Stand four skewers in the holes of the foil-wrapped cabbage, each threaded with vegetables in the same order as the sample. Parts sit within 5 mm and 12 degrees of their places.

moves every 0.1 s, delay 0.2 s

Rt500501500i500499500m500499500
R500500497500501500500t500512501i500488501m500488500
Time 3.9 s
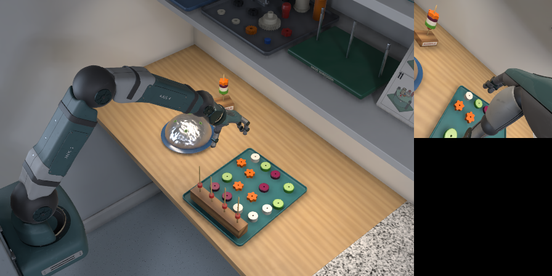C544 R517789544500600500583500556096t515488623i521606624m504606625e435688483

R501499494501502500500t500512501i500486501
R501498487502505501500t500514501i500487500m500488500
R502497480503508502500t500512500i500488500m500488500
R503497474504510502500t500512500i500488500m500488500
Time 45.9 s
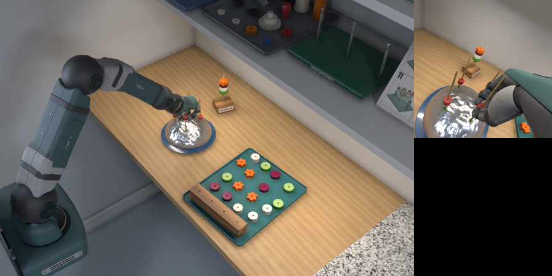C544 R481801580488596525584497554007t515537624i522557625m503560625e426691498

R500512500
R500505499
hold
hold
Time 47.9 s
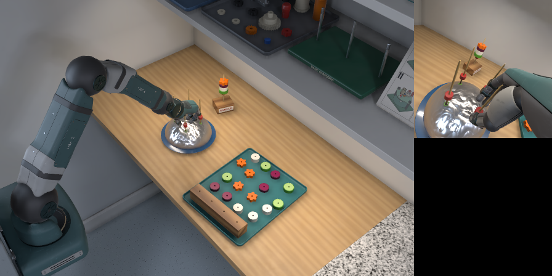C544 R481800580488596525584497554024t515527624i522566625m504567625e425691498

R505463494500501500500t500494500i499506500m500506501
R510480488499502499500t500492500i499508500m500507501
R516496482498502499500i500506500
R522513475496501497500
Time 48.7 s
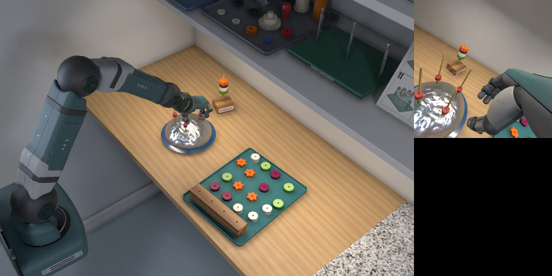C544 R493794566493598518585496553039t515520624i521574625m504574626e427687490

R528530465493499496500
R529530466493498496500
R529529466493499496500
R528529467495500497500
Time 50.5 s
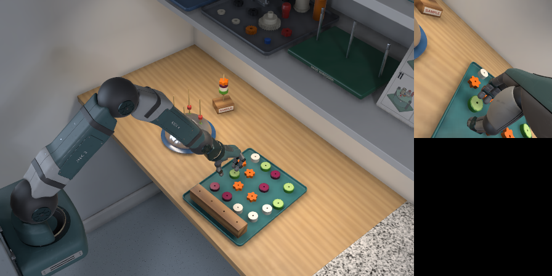C544 R519821538501600501585498553039t515520624i521574625m504574626e448702489

R507506505
R504508503
R501511501
R500510500
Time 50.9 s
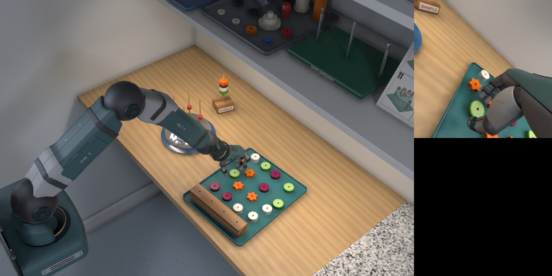C544 R522824540501600501585498553039t515520624i521574625m504574626e450706491

R500506500
hold
hold
Rt500505500i500495500m500494500
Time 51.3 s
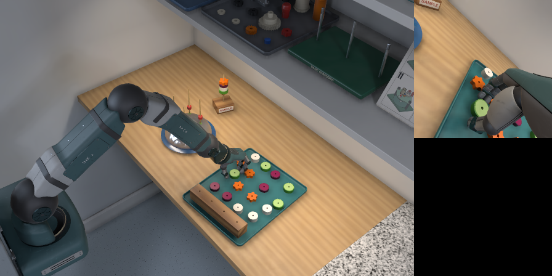C544 R522827541501600501585498553039t515520624i521574625m504574626e451708491

hold
Rt500505500i500495500m500494500
Rt500505500i500495500m500494500
Rt500499500i500495500m500499499
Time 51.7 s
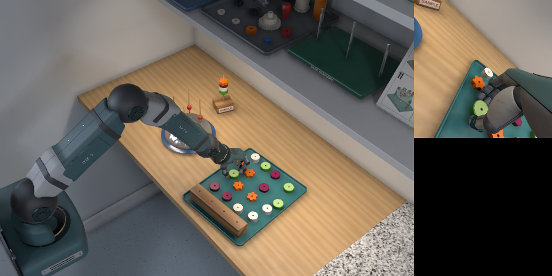C544 R522827541501600501585498553030t515523625i521569625m504568626e451708491

Rt500499500i500495500
Ri500495500
Rt500506499i500499499m500497499
Rt501511498i499498499m500496500
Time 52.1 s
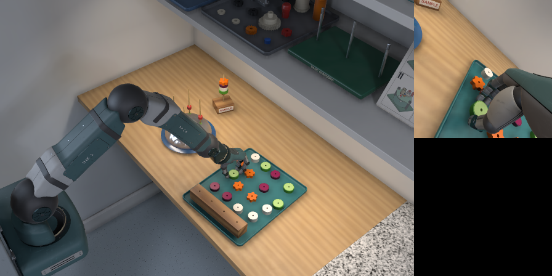C544 R522827541501600501585498553028t515522625i521564626m504567625e451708491

Rt501510498
hold
Rt500507499i500496499m500496499
Rt500506499
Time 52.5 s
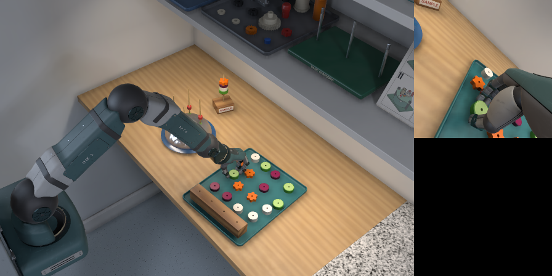C544 R522827541501600501585498553026t516525624i521565625m504567626e451708491

hold
hold
R500493500t499506499i500498499
R499484501t499505499m500497499
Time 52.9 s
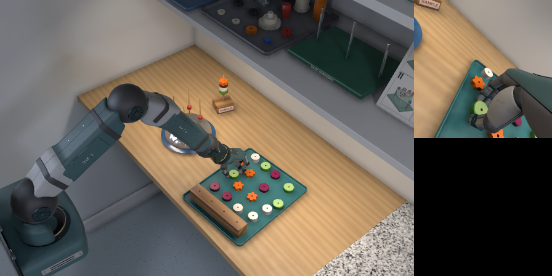C544 R522827541501600501585498553026t516525624i521564625m504566626e451708491

R495474507500498500500
R490468516500496500500t500504499i500499500
R485464526500494500500
R481463532500493500500
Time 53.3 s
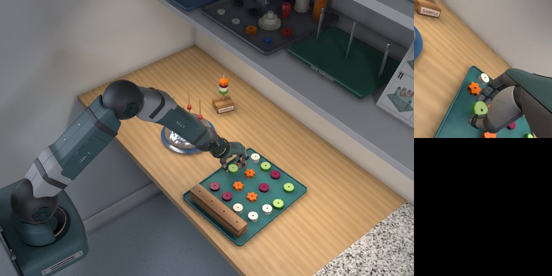C544 R520817544502600501583498555026t515524624i521564625m504566626e447702490

R479463535500493500500
R478463536500493500500
R478463536500493500500
R478463536500493500500
